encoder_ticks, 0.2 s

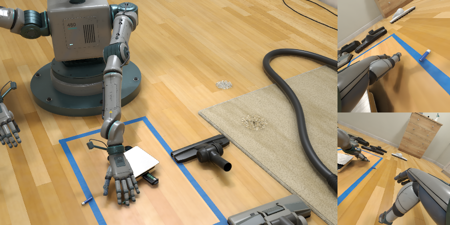R joints 158 60 -6 115 -10 0 -39, 543 -288 146, 17 34 -92, 98 8 21, 93, tips 15 -10 122, 21 103 119, 4 105 123, -13 105 119, -28 101 98. L joints 85 -20 -21 27 11 -26 49, 758 35 -3, 6 -17 -98, -97 -24 -2, 33, tips 69 -87 86, 32 -130 103, 6 -140 107, -21 -132 102, -46 -111 90. Torso joints 23. Camera 1948 -43 1154, -80 19 -57, 23 97 0
3843,2730,1980,3356,1933,2044,1603,93,15,-10,122,21,103,119,4,105,123,-13,105,119,-28,101,98,3013,1821,1804,2352,2168,1752,2606,33,69,-87,86,32,-130,103,6,-140,107,-21,-132,102,-46,-111,90,23

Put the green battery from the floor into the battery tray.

3843,2730,1980,3356,1933,2043,1603,93,15,-10,122,21,103,119,4,105,123,-13,105,119,-28,101,98,3012,1794,1769,2354,2171,1724,2695,32,69,-87,86,32,-130,103,6,-139,108,-21,-132,103,-46,-111,90,23
